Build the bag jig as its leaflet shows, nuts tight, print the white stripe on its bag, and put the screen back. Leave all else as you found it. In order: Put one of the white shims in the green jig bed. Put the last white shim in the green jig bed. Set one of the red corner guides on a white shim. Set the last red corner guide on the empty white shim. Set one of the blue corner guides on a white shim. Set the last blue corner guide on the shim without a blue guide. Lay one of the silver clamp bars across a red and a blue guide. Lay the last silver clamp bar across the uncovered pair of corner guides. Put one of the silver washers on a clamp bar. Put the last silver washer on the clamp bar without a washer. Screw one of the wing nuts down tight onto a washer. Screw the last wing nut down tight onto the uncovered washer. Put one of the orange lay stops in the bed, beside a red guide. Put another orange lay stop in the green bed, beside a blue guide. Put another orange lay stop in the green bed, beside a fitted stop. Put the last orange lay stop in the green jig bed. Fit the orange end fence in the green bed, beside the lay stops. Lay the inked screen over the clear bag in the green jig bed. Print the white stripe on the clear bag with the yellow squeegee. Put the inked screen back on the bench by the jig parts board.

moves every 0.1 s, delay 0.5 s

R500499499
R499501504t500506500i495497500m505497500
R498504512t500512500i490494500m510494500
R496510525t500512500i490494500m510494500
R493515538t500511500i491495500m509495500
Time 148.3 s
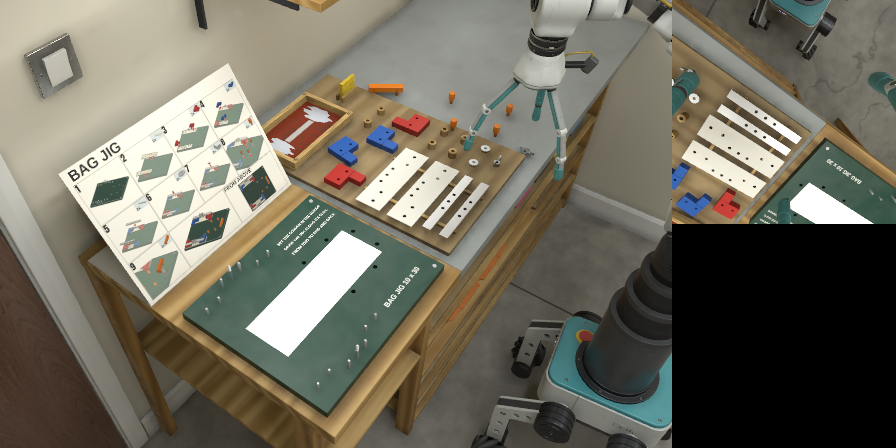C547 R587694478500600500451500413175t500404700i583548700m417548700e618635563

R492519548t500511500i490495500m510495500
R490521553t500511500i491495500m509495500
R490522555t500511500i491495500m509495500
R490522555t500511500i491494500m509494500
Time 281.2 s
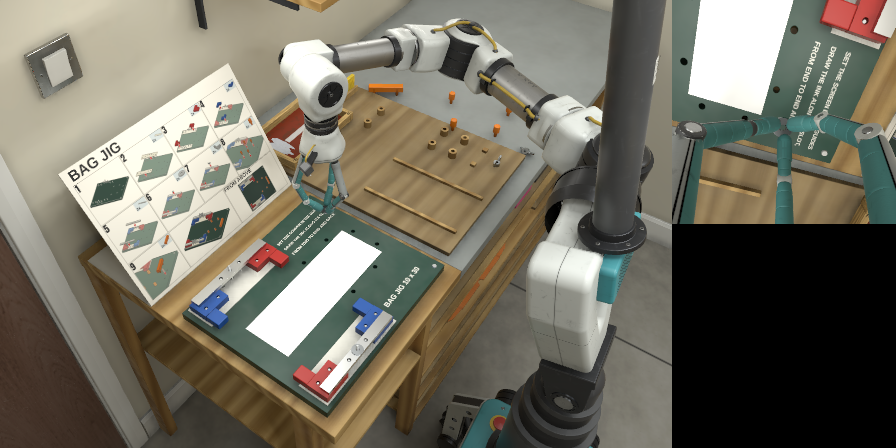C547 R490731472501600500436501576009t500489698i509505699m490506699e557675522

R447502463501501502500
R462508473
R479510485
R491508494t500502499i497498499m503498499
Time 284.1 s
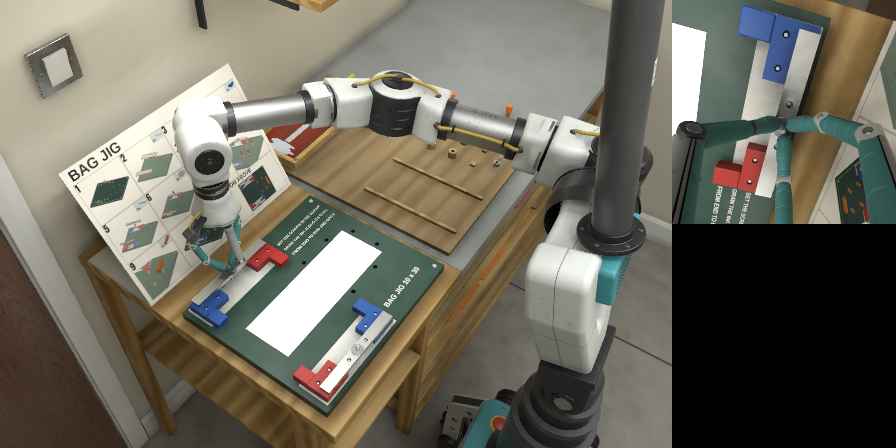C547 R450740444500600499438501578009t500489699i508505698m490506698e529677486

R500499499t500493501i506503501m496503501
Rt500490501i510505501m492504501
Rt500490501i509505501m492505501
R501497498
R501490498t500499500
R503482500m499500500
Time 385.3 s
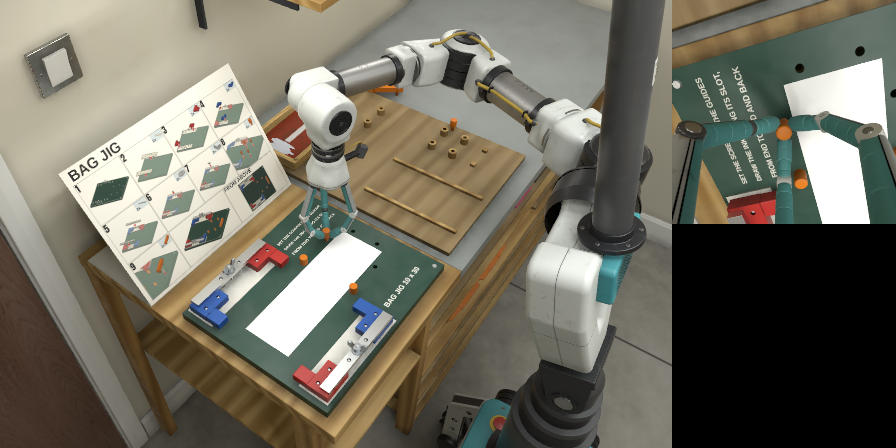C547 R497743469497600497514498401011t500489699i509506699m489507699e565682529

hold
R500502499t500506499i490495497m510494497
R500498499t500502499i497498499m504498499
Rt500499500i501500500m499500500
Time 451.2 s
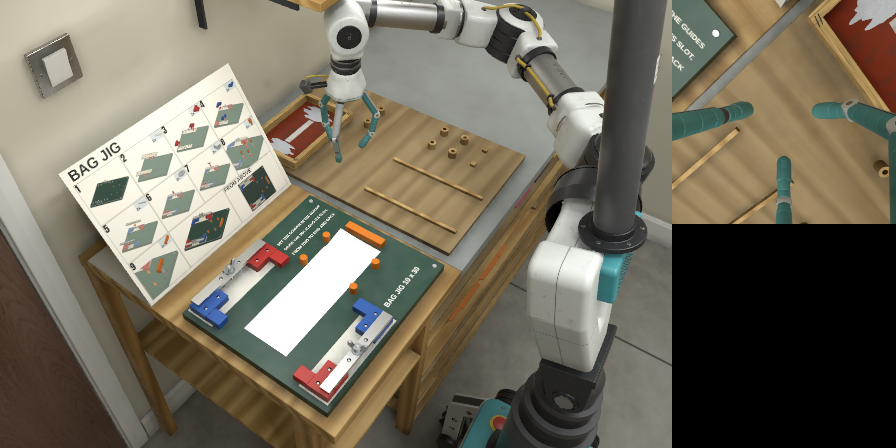C547 R508731519499600501531500595052t500465698i527516698m473516698e593674540

R498500429499512499500
R497506436499511499500
R497513446499509500500e468501485
R498520466499506500500
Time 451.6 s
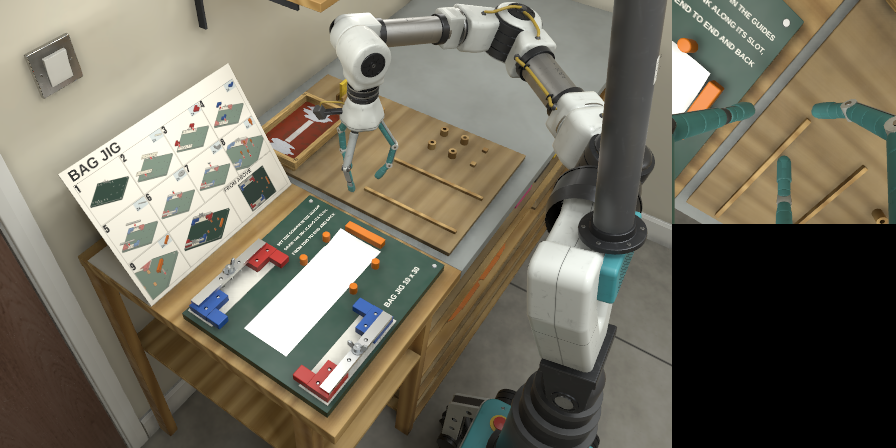C547 R515731492499600501546500589069t500459700i535520700m465520700e589673539

R499523483
R500521496
R500516499
R501512499
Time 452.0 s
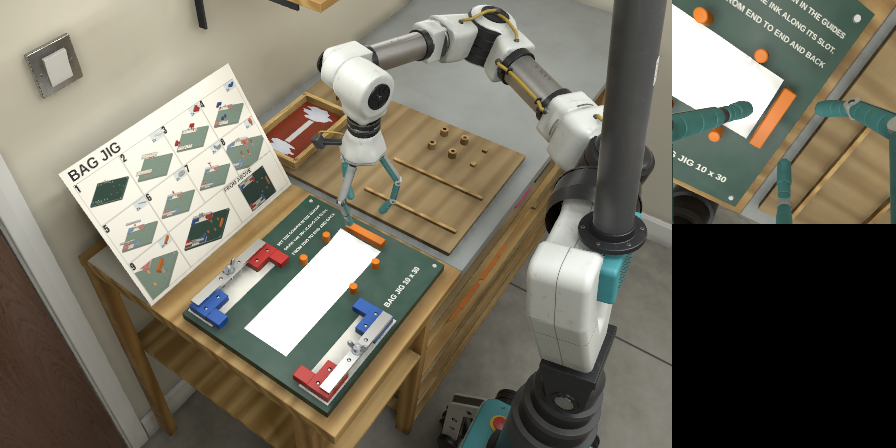C547 R514733470500600500557500582070t500459700i536521700m464521700e575672533

R500510499
R500511499
R500511499
R500515499
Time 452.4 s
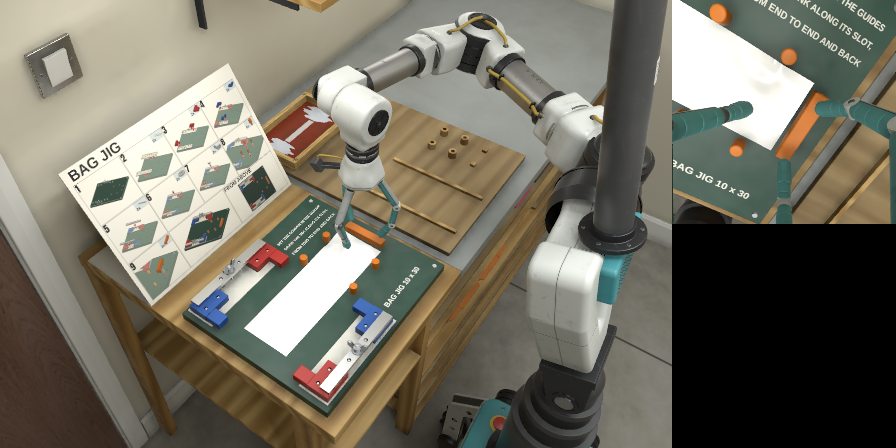C547 R513741466500600499559501580070t500459700i536521700m464521700e572675532

R500517499
R500518500
R500517500
Ri499500503m500500503
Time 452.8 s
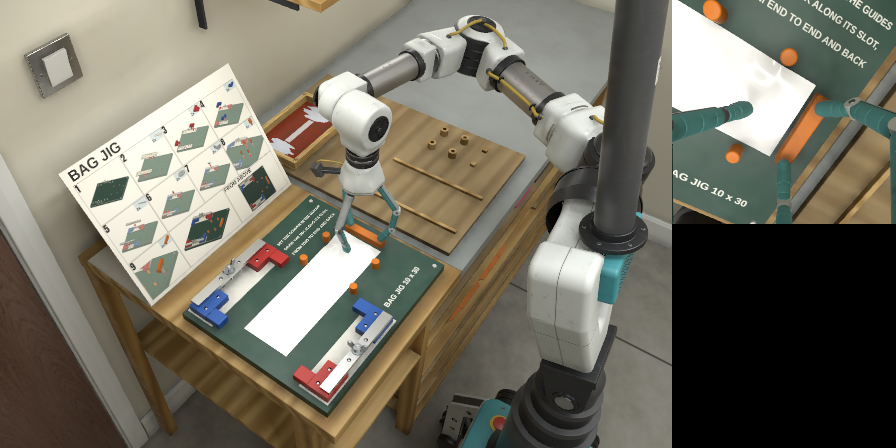C547 R513743466499600500559501581070t500459700i536521699m464521699e572676532

Rm500500504
Ri499501504
Rm500500505
R500519499
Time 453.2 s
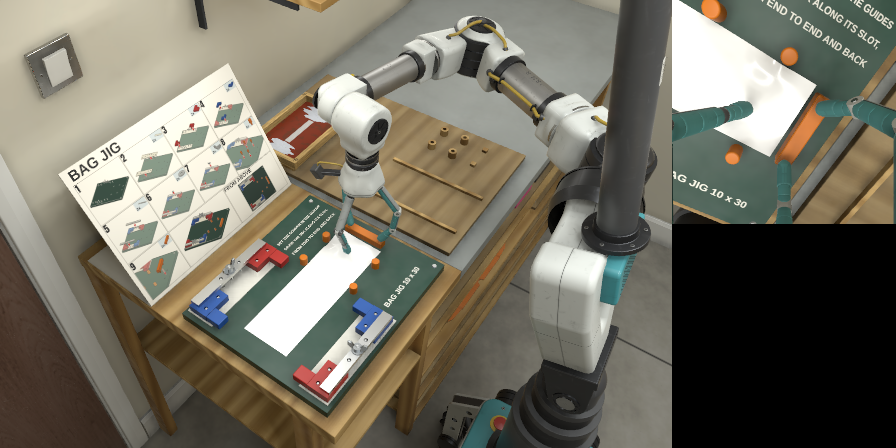C547 R513743466500600501559499581070t500459700i536520697m464521697e571677532

R500522499i500501504
hold
R500521500i499501504
R500514500m499500505
R500506500
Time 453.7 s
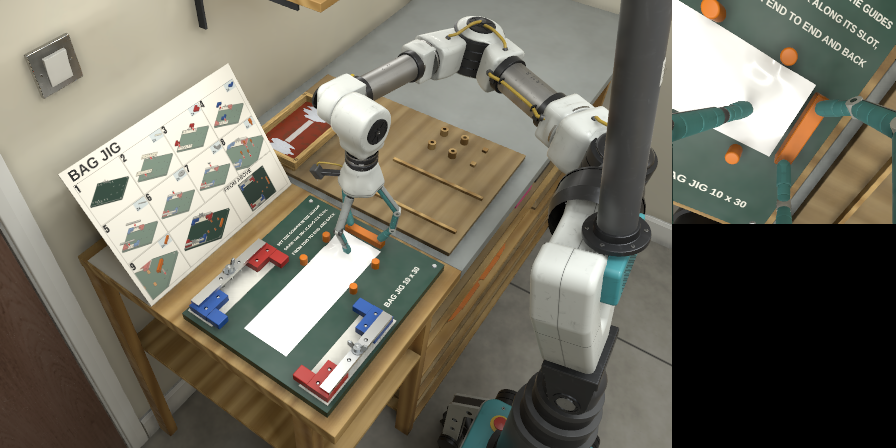C547 R513743466500600501559499581070t500459700i536520698m464521698e571676532

R501498500
R501492500
R502491500m499500501
Ri500500499
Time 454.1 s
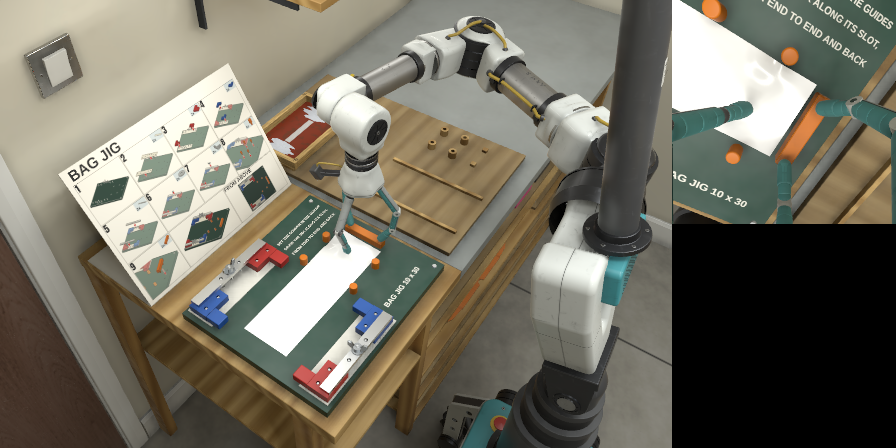C547 R513743466500600502559498581070t500459700i536521699m465521698e571676531

R501495498i500499498m500500497
Ri501499497
Rm500500498
R500498498t500498500i502501499m499501499
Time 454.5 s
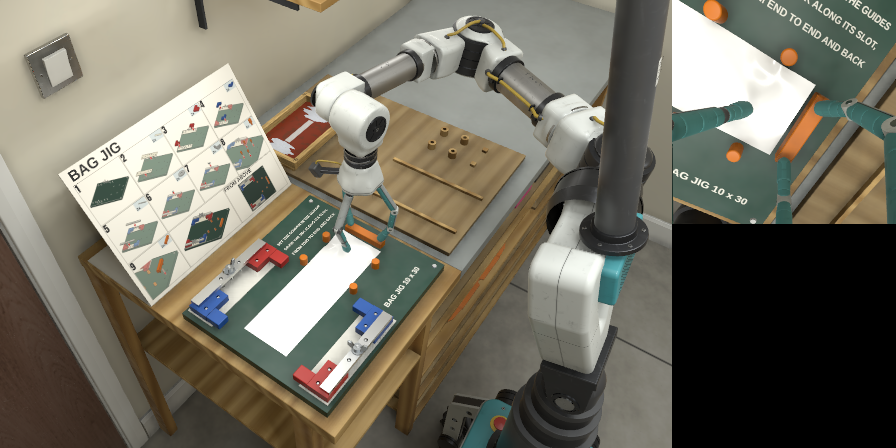C547 R513742466501600500559500581070t500459700i535521702m464521703e572676532

R501490499t500493500i506504500m494504499
R501481502t500487500i511507500m489506500
R501475516500497500500t500484500i514508500m486508500
R503477533500494500500t500483500i515509500m485508500
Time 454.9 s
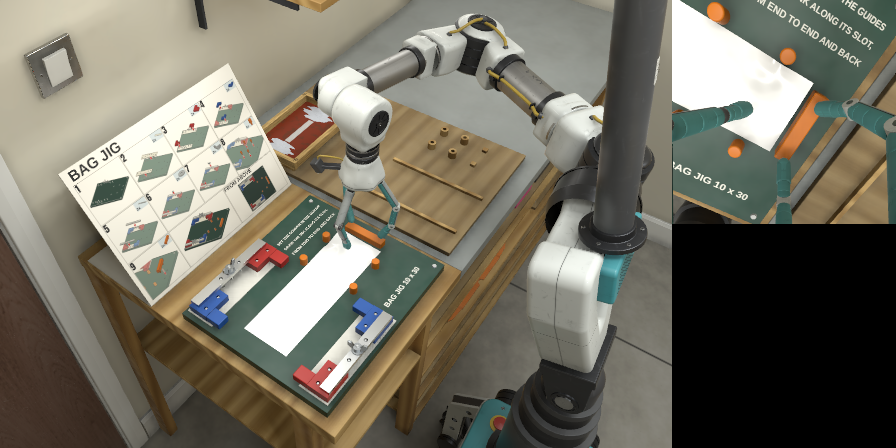C547 R513740466500600499559501581069t500459700i535520700m464521700e572675532

R504485554500491500500t500486500i513508500m487508500e540498518
R505492569500488500500i508505500e546502519
R502497577501487500500i504502500e545505517
R497499579501486500500e538507513
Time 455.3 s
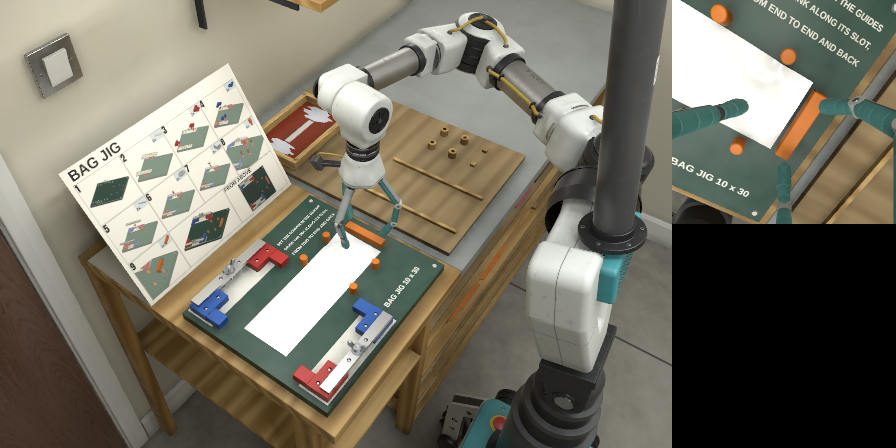C547 R513736467499600499559501581090t500448700i544526699m456525700e573673533

R489500578501486500500e526506508
R481500576501486500500
R472500573501487500500
R466500571501487500500
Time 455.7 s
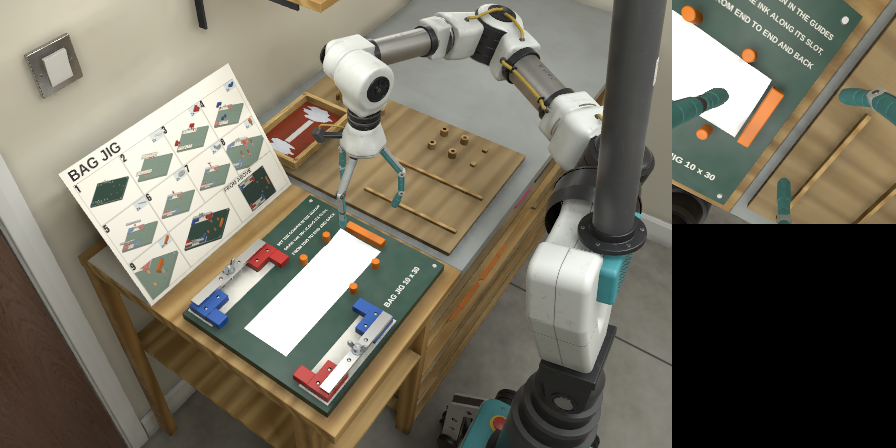C547 R514731482499600499552501586123t500432700i558534700m441534700e583673537

R460499567501488500500
R456499566501488501500
R454499562501488501500
R455500559502489501500
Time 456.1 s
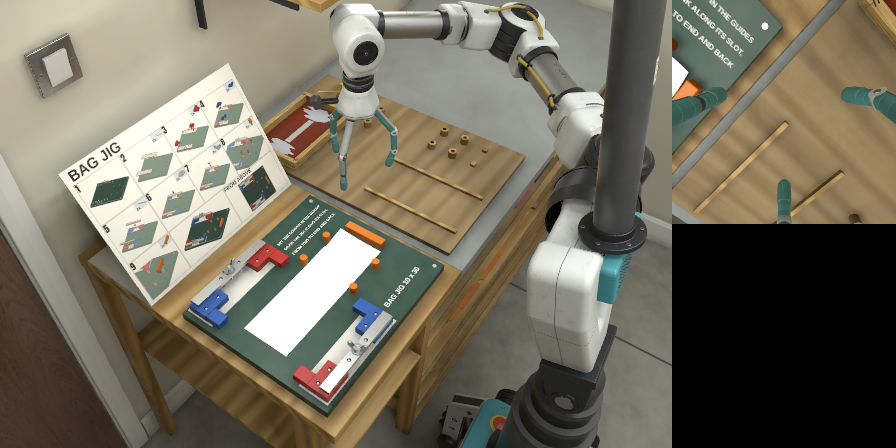C547 R510731513500600499535501594125t500431700i559534700m441535700e593675540

R464504546502491501500
R475507531502494501500
R487507515
hold
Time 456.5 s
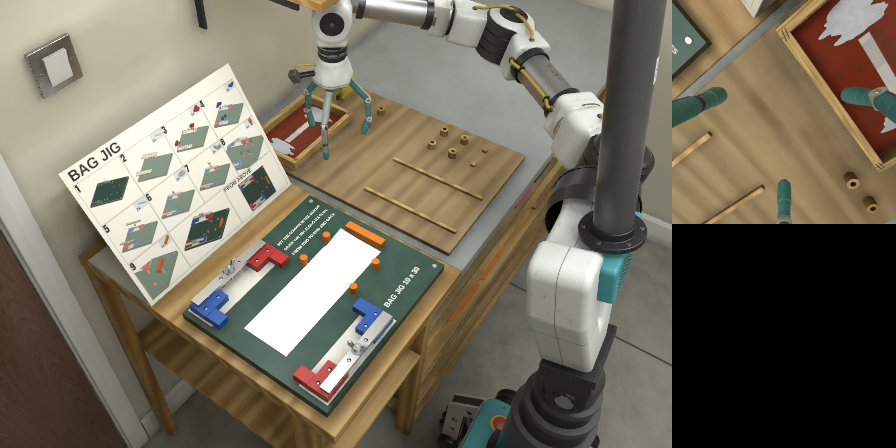C547 R497731537500600498521502598125t500431700i559534700m441535700e583674537

hold
hold
hold
R500505499
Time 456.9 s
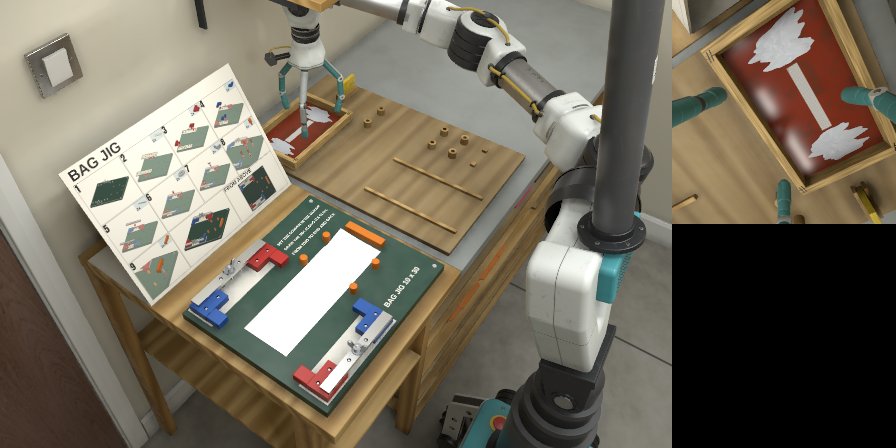C547 R485733553500600498511502599125t500431700i559534700m441535700e571674531

R500511499501500500500
R500517499
R500518499
R500517498
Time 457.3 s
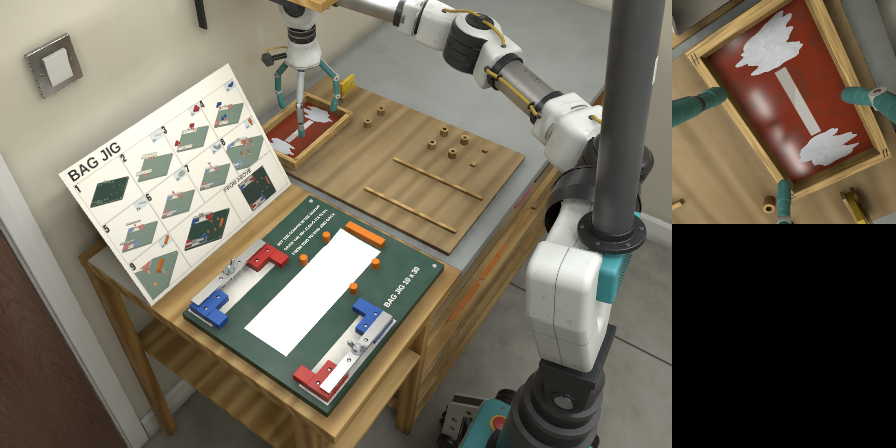C547 R484734554499600499511501599125t500431700i559534700m441535700e571674531

R500516498
R500513498
R500510499
hold
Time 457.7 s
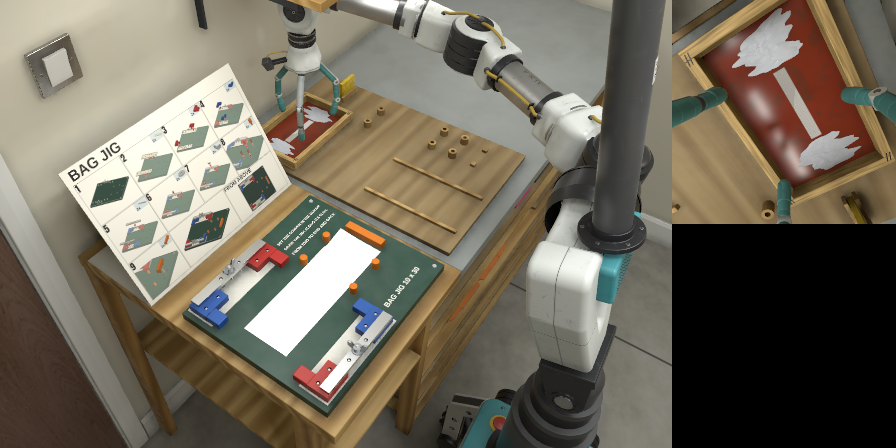C547 R484738554500600500511500599125t500431700i559534700m441535700e571676532

R501502498
hold
R501499498
hold
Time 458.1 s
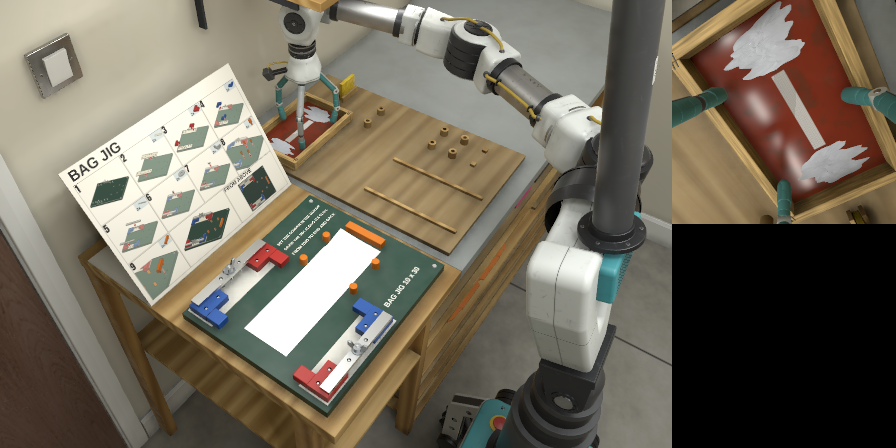C547 R484744554500600500511500599125t500431700i559534700m441535700e571679532

hold
hold
Rt500494500i505503500m495503500
Rt500491500i508504500m492504500
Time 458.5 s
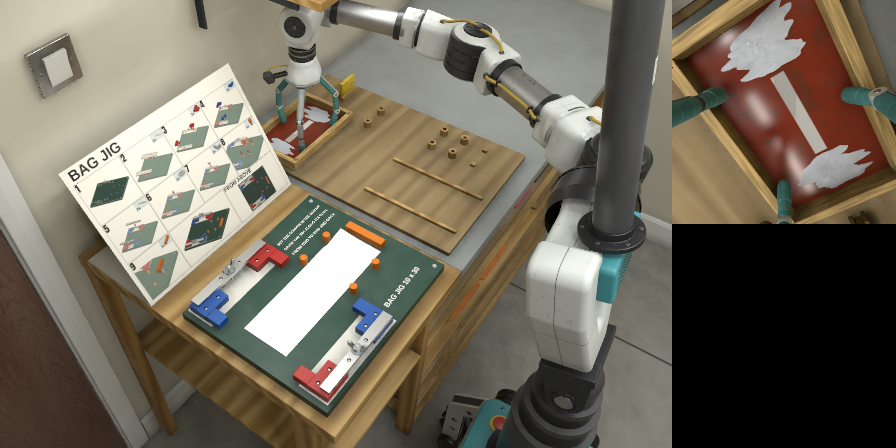C547 R484745554499600500511500599125t500431700i559534700m441535700e571679532

hold
Ri506503500
Rt500497500i507504499
Rm496501499
R501495499t500497499i508505498
R501489498t500497499i509506498m495501499
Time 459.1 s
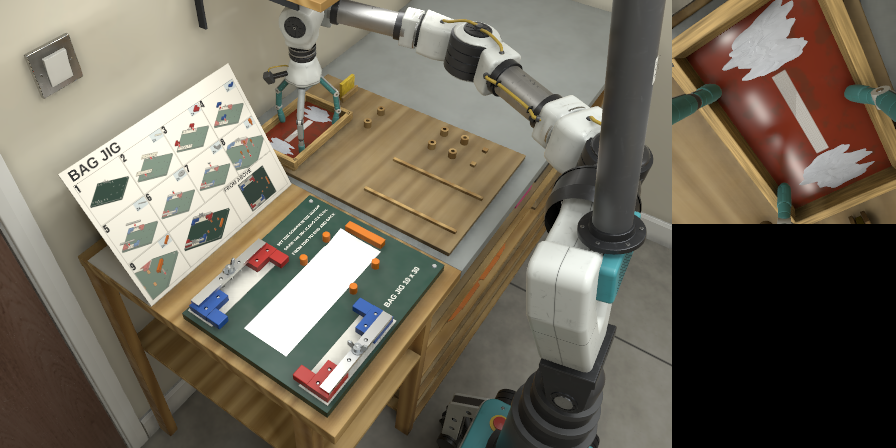C547 R484745554499600500511500599136t500424700i563536701m435538700e571679532

R500482498t500496499i510507498
R500477498i511507497m494501498
R500475498i512508497
R501475498i513508497m493501499
R505477493500503500500t500495499i514509496
R512480485501510500500i515509496m493500499
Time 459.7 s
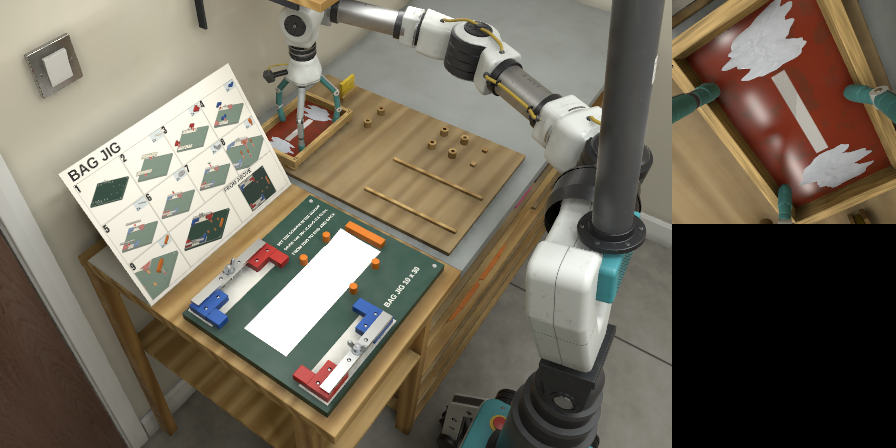C547 R484744554500600500511500599136t500424700i563536701m435539700e572679532

R521485475501518500500i516510496m492500499
R529491466501525500500i517510496e531498515
R533495461501529500500t500494499i518511495
R535498459500531500500i519511495m491500499
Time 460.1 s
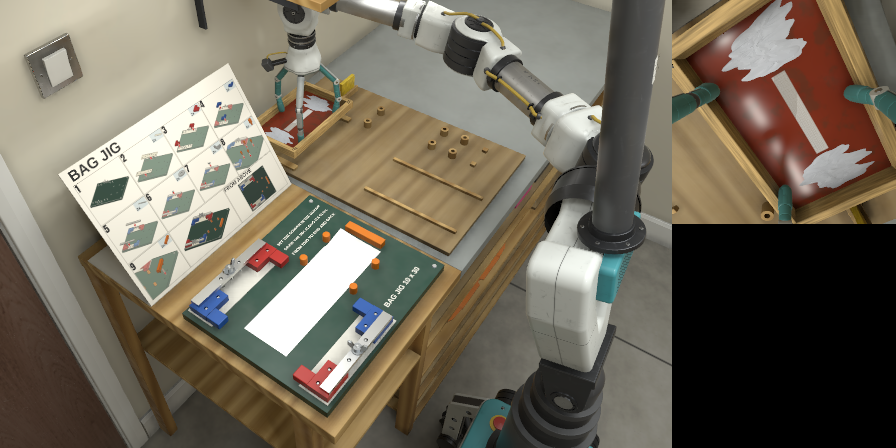C547 R484735553500600500511500599137t500424700i562536701m435539700e571675532

R535498458500532500500i520512494m491499498
R535499457500532500500i521512494
R533499454500532500500i522513494m490499498
R529499450500532500500t500493499
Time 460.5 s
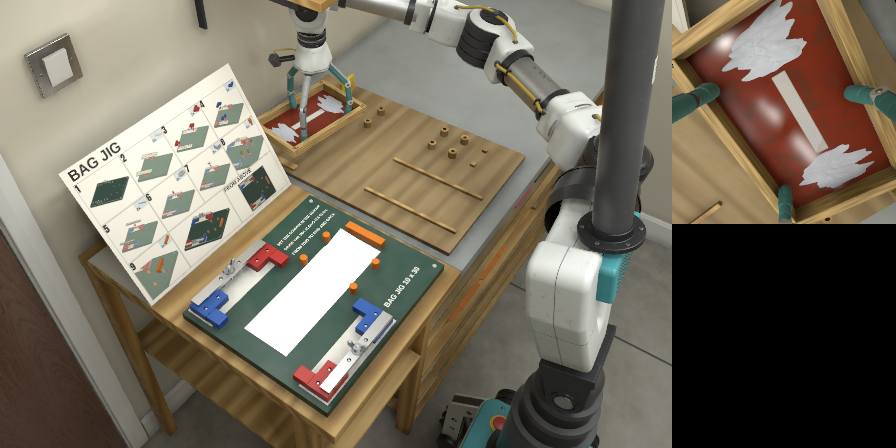C547 R492732544499600502536498593137t500424700i562536700m435539700e581673536

R523498443500532500500t500493498i523514493m489499498
R517498436501531500500i524515493
R509498429501529500500i525516492m488499498e482495494
R500499424501527500500i526516492e470494490
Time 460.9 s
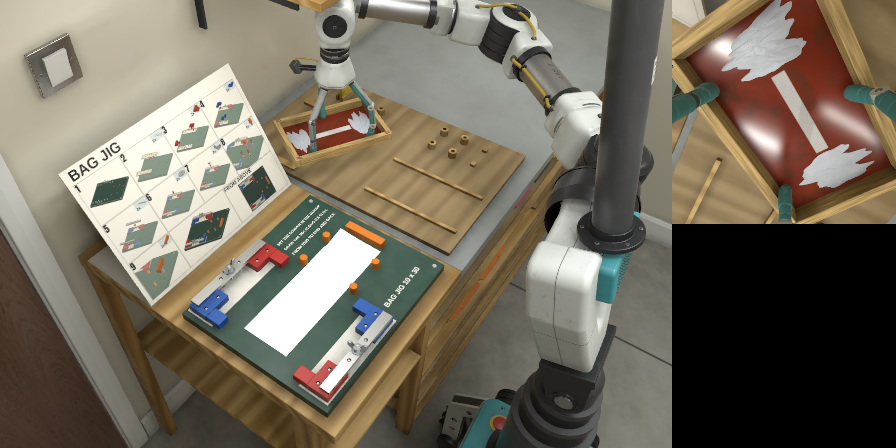C547 R504732530499600503568498573137t500423700i563536700m435539700e592674540

R492499423500524500500i527517492e459494485
R485499423500520500500i528517491m487499497e451495480
R480499425500517500500t500492499i529518491e446495475
R476498426501514500500i530518490e444493470
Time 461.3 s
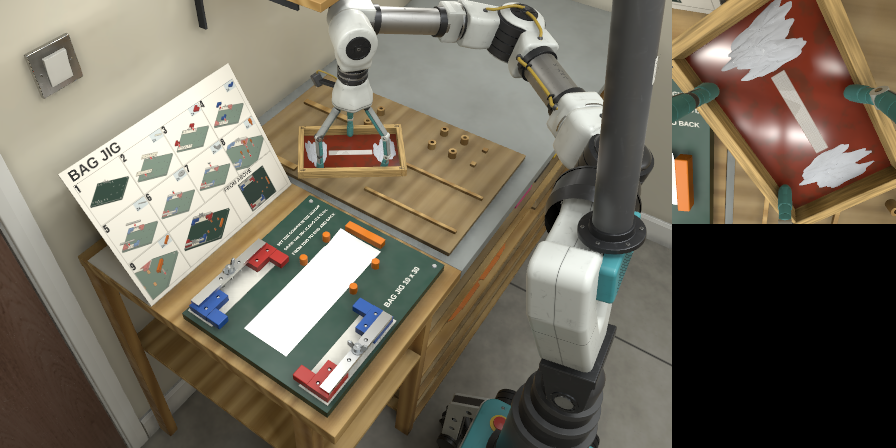C547 R511732512500600504588498547137t500423699i563536700m435539700e593674540

R472499427501512501500i531518490m486499498
R469499428501510501500t500491498i532519489
R468499429500509501500i533520489
R468499429500509500500m485499497
